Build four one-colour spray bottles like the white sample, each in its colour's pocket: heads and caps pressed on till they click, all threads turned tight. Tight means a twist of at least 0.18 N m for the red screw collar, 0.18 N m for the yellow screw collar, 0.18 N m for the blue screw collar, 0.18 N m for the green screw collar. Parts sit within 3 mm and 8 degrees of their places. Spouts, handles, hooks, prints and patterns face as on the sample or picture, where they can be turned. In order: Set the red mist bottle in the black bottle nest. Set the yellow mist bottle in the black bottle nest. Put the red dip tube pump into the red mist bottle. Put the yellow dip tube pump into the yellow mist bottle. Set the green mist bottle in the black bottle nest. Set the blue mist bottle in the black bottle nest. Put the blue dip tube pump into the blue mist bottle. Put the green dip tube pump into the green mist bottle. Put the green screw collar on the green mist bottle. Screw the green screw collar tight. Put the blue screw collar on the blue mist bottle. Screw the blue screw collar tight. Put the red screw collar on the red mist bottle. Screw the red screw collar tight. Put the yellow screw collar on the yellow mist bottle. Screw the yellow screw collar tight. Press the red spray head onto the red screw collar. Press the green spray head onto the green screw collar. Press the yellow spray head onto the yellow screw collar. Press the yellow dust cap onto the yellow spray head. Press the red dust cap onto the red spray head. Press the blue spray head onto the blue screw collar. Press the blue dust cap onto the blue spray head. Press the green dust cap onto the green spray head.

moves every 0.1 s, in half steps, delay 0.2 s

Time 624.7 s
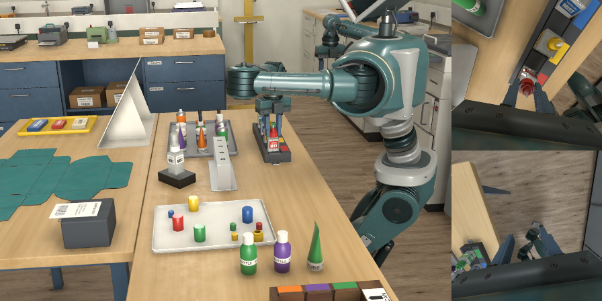C520 R603613758500600500599500514052e674582755 L536637652500600500595500530029e511574582

hold
L498500499500502500514
hold
hold
hold
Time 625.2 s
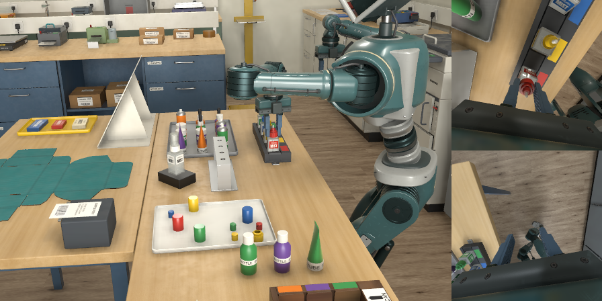C520 R603613758500600500599500515052e674582755 L536637652500600500597500525031e511574582

L503496500
L501478498e503478502
Re503494500 L500454497500498500500e503468495
L495428489500492500500
L489420470500482500500
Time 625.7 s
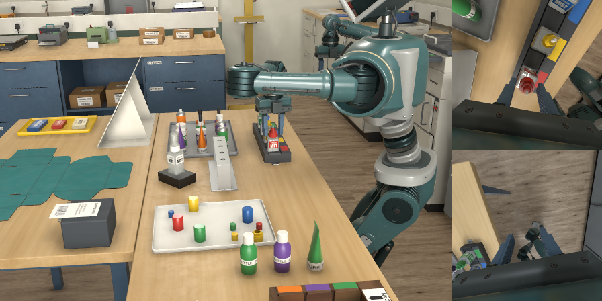C520 R603613758500600500599500515052e674582755 L536635651500600500597500525043e511572582

L476452434500458500500
L464492401500436500500
L458514382498424499500
L458518380498422499500e544516367
L458518380500422500500e559518371
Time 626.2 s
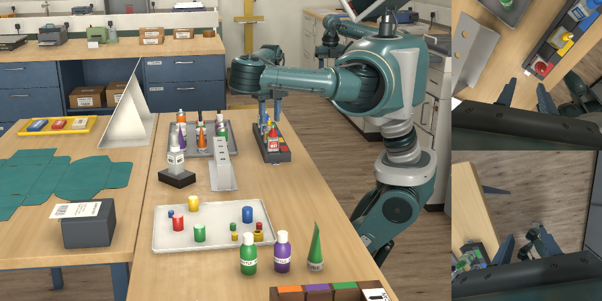C520 R603613758500600500599500515052e675581755 L531623636500600500582500557043e516568559

L458516382499422502500e569524375
L460516379499422502500e581524386
L466518378498422499500
L471516377498422499500
L478518375498420499500
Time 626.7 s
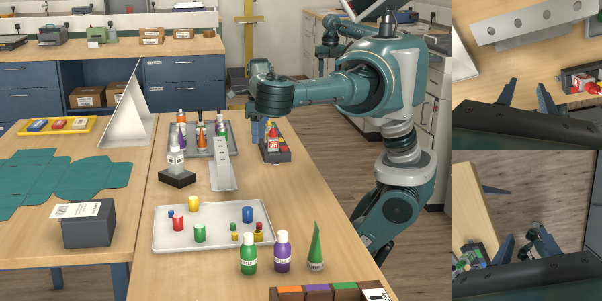C520 R603613758500600500599500515052e675581755 L521627604500600501524500597043e535574527

L484518374499420502500
L489516373499422502500
L495516374500422500500e612530456
L498516374500422500500
L498518374498422499500
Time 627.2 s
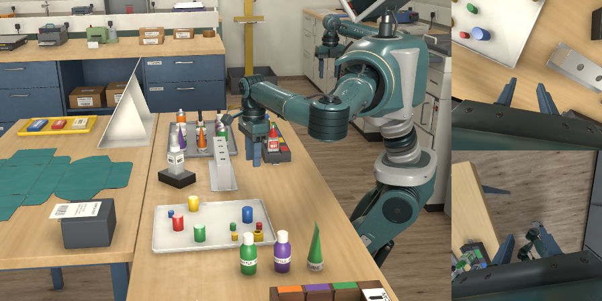C520 R603613758500600500599500514052e675581755 L517632574500600501460499592043e559580512

L498516374498424499500
L498516374497424500500e571514493
L500516375497422500500e561512497
L500518378500424500500e550508498
L499520387500432500500e534504500
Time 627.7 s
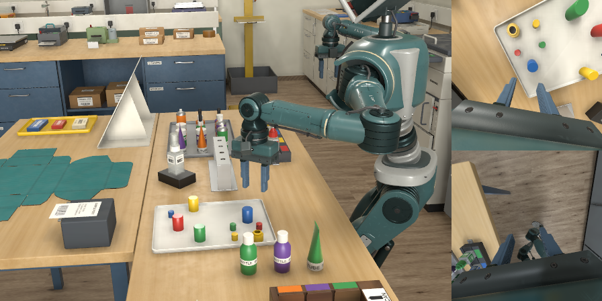C520 R603613758500600500599500514052e674581755 L517636541500600501410500544043e583585506

L498530423499454502500e519506501
L499538460497476500500e509508501
L499526487500492500500e502506501
L500510497500498500500
hold
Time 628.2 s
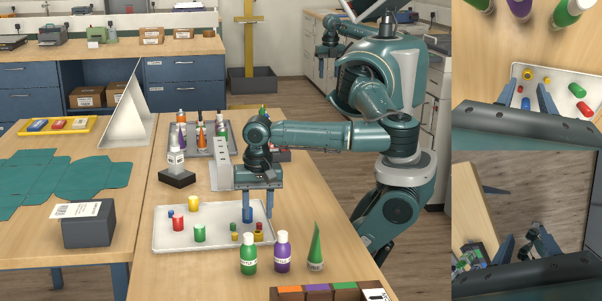C520 R603613758500600500599500514052e674581755 L518643517500600501400500495043e592587506

L499500502
hold
hold
hold
L499514502500498500500
L499530502
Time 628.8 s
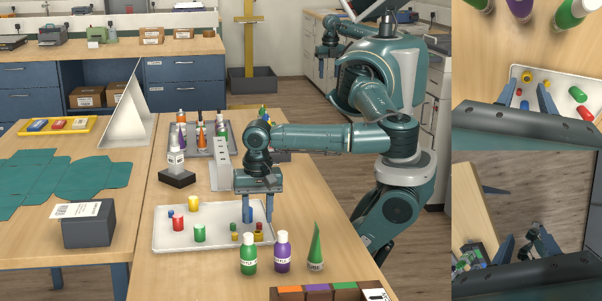C520 R603613758500600500599500515052e674581755 L518644517500600501400500494043e592587506

L499544502500498500500
L499548502500498500500
L499540502
L500530500e497506500
hold
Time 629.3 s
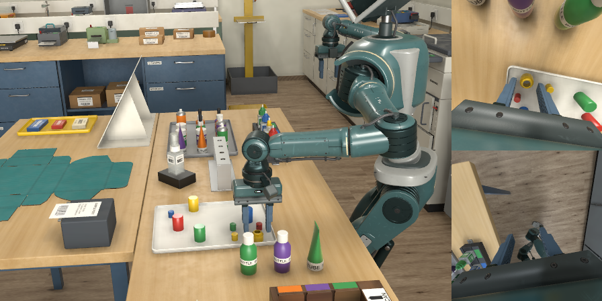C520 R603613758500600500599500514052e674581755 L517652517500600501400501492043e590587506

hold
L500500500
hold
L500500500500498500460
L500500500500498500460
L500500500500500500462
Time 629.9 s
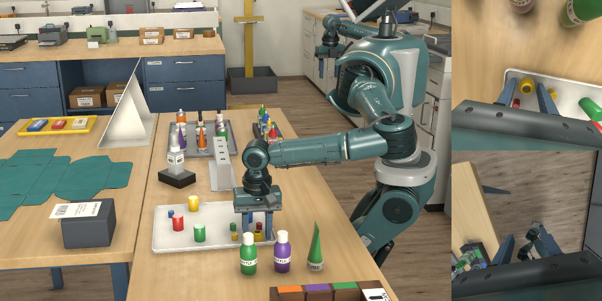C520 R603613758500600500599500514052e674581755 L517656517500600501400500492042e590588506

hold
hold
hold
L500496500
L500476500
L500454507500496500500
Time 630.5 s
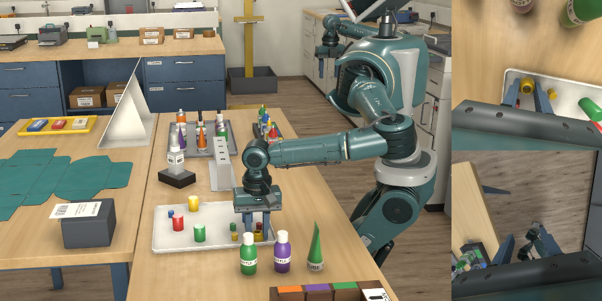C520 R603613758500600500599500515052e674581755 L517656517500600501400500491029e590588506

L502438536500484500500e500498500
L500436569500472500500e490502500
L499450599500458500500e470500501
L500470618500450500500e458496500
L502482626500444500500e442494503
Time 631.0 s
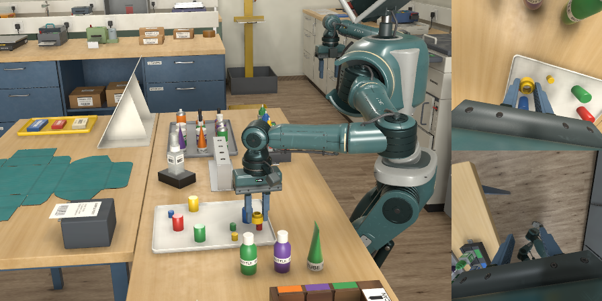C520 R603613758500600500599500514052e674581755 L517643527500600500403500477029e588587506

L501484628501444498500e428490505
L501482628503444500500e416486512
L501482628502444501500e405482521
L502484629502442501500
L503482627501442498500
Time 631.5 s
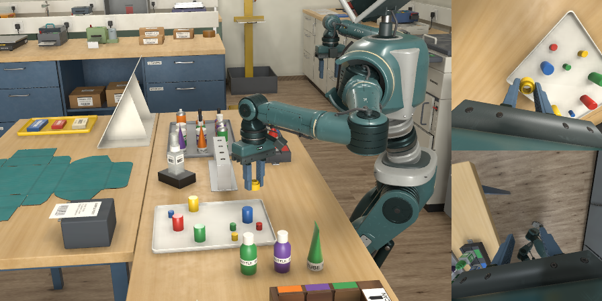C520 R603613758500600500599500514052e674581755 L517638557500600500422500438029e573585508

L506482627501444498500
L511482627503442500500
L516482626502442501500
L521482627502442501500e398458597
L525482625501444498500
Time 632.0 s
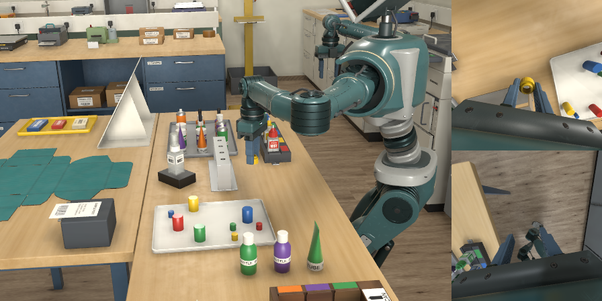C520 R603613758500600500599500515052e674581755 L518633590500600499462499407029e544577520

L527482624501444498500
L529482623501444498500
L529482626502442501500
L530482624502442501500e458468632
L531482622500444500500e472470634
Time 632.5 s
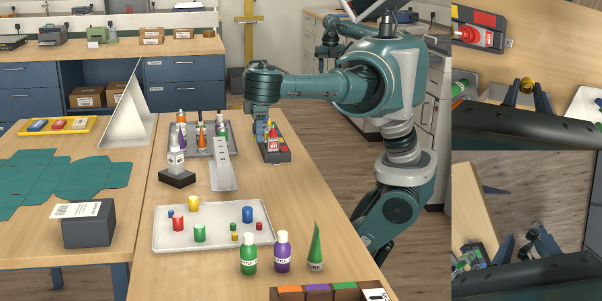C520 R603613758500600500599500515052e674581755 L523629623500600499512499401029e520567549

L530480624501444498500e484476631
L530482624503444500500e496480627
L528484620502446501500e509480623
L526488609500450500500
L519510577500464500500
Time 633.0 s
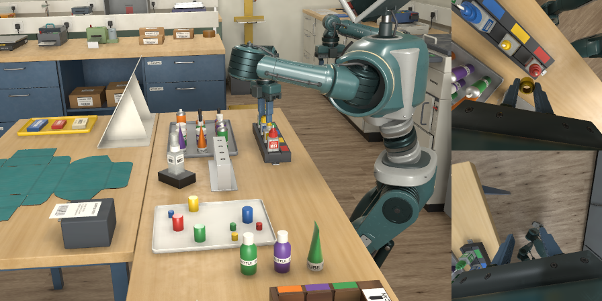C520 R603613758500600500599500514052e674581755 L532623659500600499563500422029e514559590

L510536539502482501500
L502546514503494500500
L500540503
L500524500500500500500
hold
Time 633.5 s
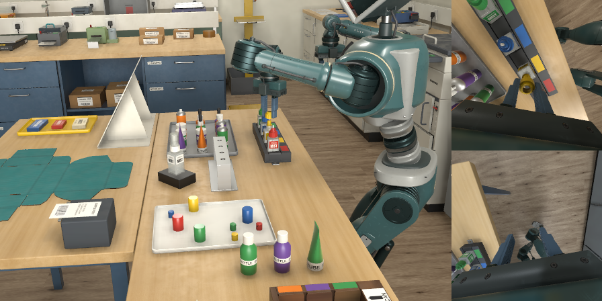C520 R603613757500600500599500515052e674581755 L535629673500600500578500438029e515562602

hold
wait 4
L498502499
L498504499
L500510500
L500516500
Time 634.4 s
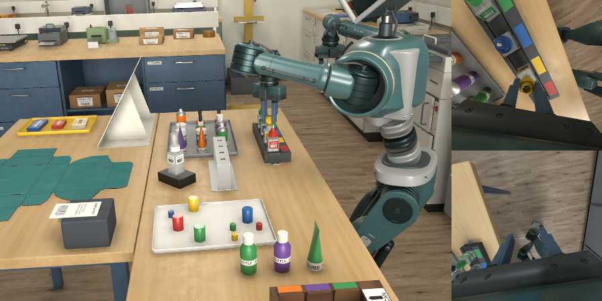C520 R603613758500600500599500514052e674581755 L535631673499600499578500438029e515562602

L500518500
L500516500
hold
hold
L500508500
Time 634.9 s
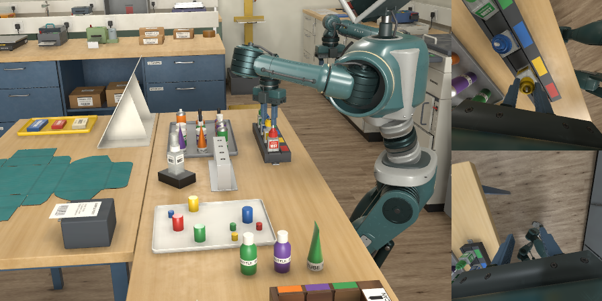C520 R603613757500600500599500515052e674581755 L535634673499600500578501438029e515564602

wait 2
L500502497
L500498497
L498502499
L500508500
hold
